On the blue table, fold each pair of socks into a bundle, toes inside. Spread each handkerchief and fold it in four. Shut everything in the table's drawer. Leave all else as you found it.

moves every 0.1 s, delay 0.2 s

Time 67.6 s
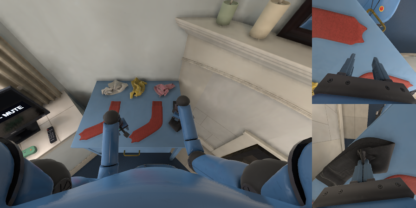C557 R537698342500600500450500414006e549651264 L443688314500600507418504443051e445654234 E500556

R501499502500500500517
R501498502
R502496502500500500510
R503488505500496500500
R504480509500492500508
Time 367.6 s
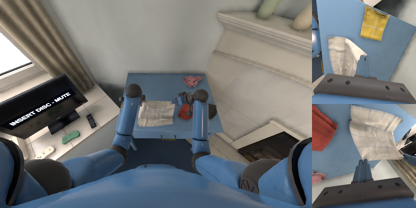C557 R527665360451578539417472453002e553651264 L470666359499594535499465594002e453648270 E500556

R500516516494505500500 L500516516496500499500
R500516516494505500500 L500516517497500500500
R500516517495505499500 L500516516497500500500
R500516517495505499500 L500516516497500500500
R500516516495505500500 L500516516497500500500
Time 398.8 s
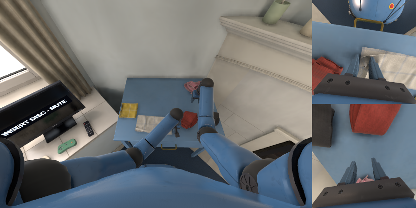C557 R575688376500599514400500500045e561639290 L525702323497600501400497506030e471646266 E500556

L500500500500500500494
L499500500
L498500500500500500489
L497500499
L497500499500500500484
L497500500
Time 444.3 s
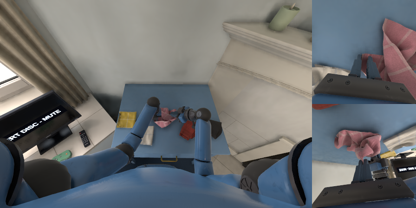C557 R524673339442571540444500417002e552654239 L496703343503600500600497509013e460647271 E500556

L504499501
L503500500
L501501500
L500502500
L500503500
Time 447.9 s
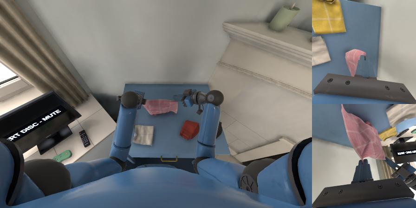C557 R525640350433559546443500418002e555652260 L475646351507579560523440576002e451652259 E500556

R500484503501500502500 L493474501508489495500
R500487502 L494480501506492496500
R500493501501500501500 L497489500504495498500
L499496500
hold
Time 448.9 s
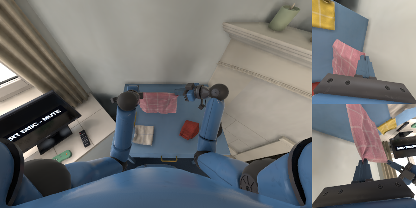C557 R525630353431555547443500418002e556650266 L470630352499567575499425567002e452651259 E500556

hold
hold
hold
hold
hold
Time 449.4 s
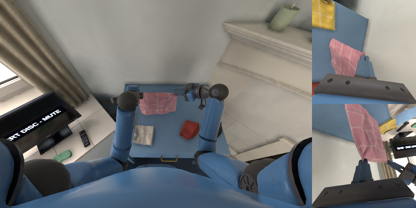C557 R525630353431555547443500418002e556650266 L470630352499567574500426567002e452651259 E500556

hold
hold
hold
hold
hold
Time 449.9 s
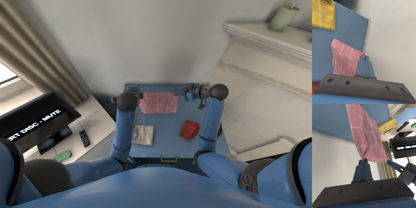C557 R525630353431555547443500418002e556650266 L470630352499567574500426567002e452651259 E500556

hold
hold
hold
hold
hold
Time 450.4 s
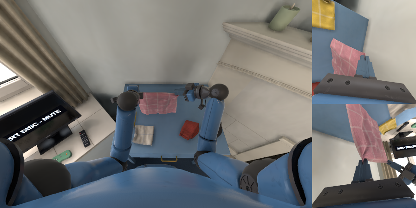C557 R525630353431555547443500418002e556650266 L470630352499567574500426567002e452651259 E500556

hold
hold
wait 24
R501501490499501499500 L499501491499500500500
R502503480498502499500 L498503482497500500500
R503505475498502499500 L497504476496500500500
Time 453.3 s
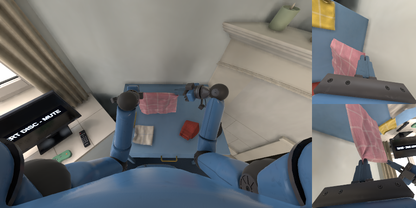C557 R525630353431555547443500418002e556650266 L470630352499567574500426567002e452651259 E500556

R503506474497503499500 L497505474496500500500
R502509475496504500500 L499509475495500500500
R501512478495504500500 L500512478494500500500
R500514491494505499500 L499515490493500500500
R500516504494506499500 L499516503492500500500
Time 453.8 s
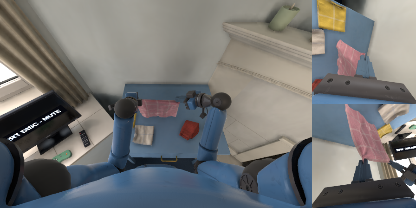C557 R526633340434558548439496421002e555653255 L470633340500572570500430572002e450653253 E500556

R500518515494506500500 L499517515491499500500
R500518520494506500500 L500518521492499500500
R501517520494506499500 L500518520492500500500
R501517518494505499500 L500517517493500500500
R500516517495505500500 L499516516494500500500
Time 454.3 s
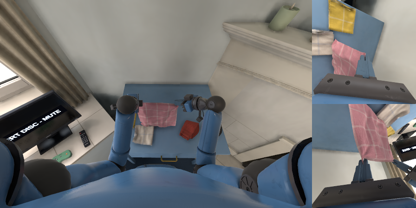C557 R526642343440564547431488428002e554653252 L470642342500581559499441581002e451652256 E500556

R500516516495506500500 L500516516494500500500
R500516516495505500500 L500516517495500500500
R500517517495505500500 L500517517495500500500
R501517517495505499500 L500517516495500500500
R501517517495505499500 L500517516495500500500
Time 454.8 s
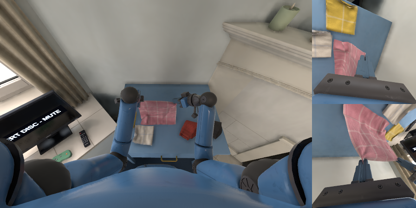C557 R526652352445569546425482437002e554652258 L470652352500588548499452588002e452650264 E500556

R500517516495506500500 L500517516495500500500
R500517515495506500500 L500517516496500500500
R500517516495505500500 L499517515496500500500
R500518516494505499500 L499517515496500500500
R500517516494505499500 L500518516496500500500
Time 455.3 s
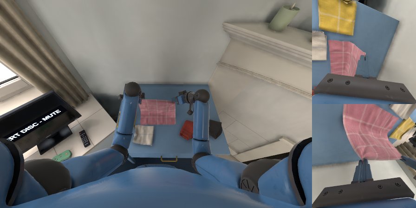C557 R526661362449574544419476447002e553651263 L470661361500592540500460592002e453648271 E500556

R500517516495505500500 L501518516496500500500
R500517516495506500500 L500517515496500500500
R500517516495506500500 L500517516497500500500
R500517516495505500500 L500517516498500500500
R500518516494505499500 L500517516499500500500
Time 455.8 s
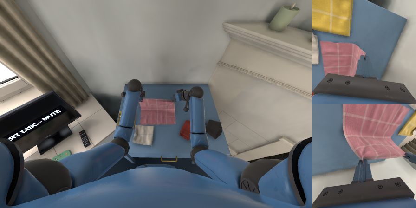C557 R526671371454579541414472458002e553649270 L469671370500595532500468595002e453645278 E500556

R500517516494506499500 L500517516498500500500
R500516516495506500500 L500517516498500500500
R500517516495506500500 L500517516498500500500
R500517517494506499500 L500517515498500500500
R500517517494506499500 L500517516
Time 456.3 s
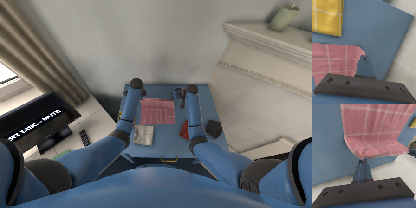C557 R526681380458583536410468470002e552645279 L469681379500596528500472596002e454641285 E500556

R500517517495505500500 L499518516499500500500
R500519518495505500500 L499518518
R500519519495505500500 L500519519
R500519519495505500500 L500519519
R501518518495505499500 L500518518
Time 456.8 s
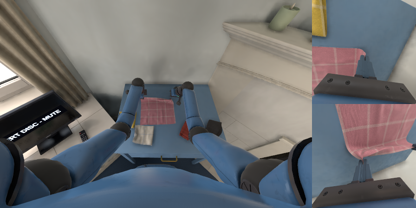C557 R526692389463587531407466483002e551638291 L469692388500597525500475597002e455635295 E500556

R501515515496505499500 L500515515
R500512511497504500500 L500512511
R500507506 L500506506
hold
R500499499
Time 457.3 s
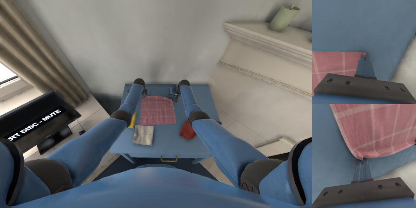C557 R526701398465590527406466494002e550625306 L469701397500597525500475597002e456624305 E500556

hold
hold
L500500499
R500500498 L500500498 B502500500
R499500495 L499500495 B504499500
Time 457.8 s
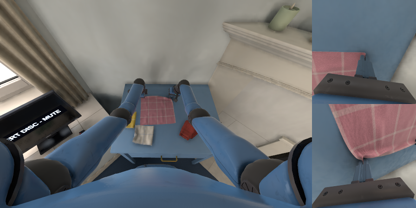C557 R526701399465590527406466494002e549624307 L469701398500597526500474597002e456623307 E500556

R498500492 L498500493 B507498500
R498500490 L498500490 B509497500
R498500489 L498500489 B512497500
R497501488 L497501487 B513497500
R497501487 L496500486 B514497500
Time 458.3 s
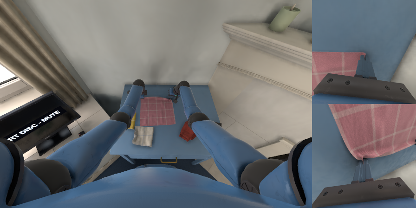C557 R525701396466590527406466494002e549629303 L468701395500597526500474597002e455628302 E500556

R496500486 L496500486 B514497500
R496499486 L497500487 B513497500
R497500487 L497500488 B512497500
R498500489 L498499489 B510497500
R498500492 L498499491 B508498500
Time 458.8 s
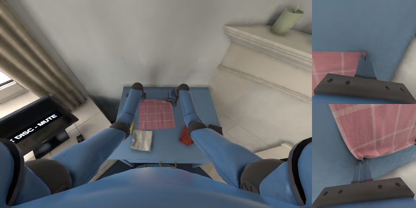C557 R524701388466590527406466494002e549636294 L467701387500597526500474597002e454635293 E500556

R498499495 L499500494 B505499500
R499499497 L499500497
hold
hold
hold
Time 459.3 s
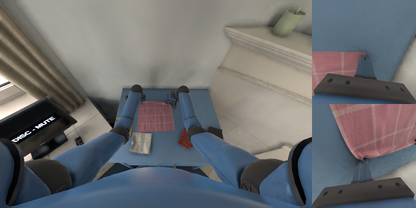C557 R523701385465590527406466494002e549639290 L466702383500597526500474597002e453638289 E500556

R500500500
R500500500
hold
hold
R502500504497500497500 L499500502496500500500
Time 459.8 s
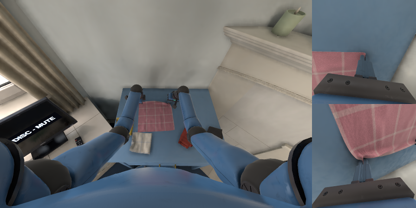C557 R523701385465590527406466494002e549639290 L466701383500597526500474597002e453638290 E500556

R503500508494500494500 L498501504492500500500
R504501511493500492500 L498502506489500500500
R506502511492499492510 L497503507489499500510
R507500507494500493506 L498501508493499500507
R508499502497500493511 L499500507497500500514
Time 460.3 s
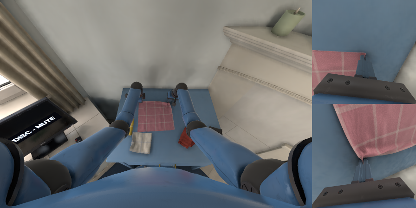C557 R524702388472594520404472496002e547633298 L465702385500599516500484599002e453632298 E500556

R508500500498500493500 L499498507
R508499501499500493508 L500498508500500500512
R507499501499501494500 L500499508
R507500501498501495512 L500499508500500500519
R506500502499500495500 L500499507
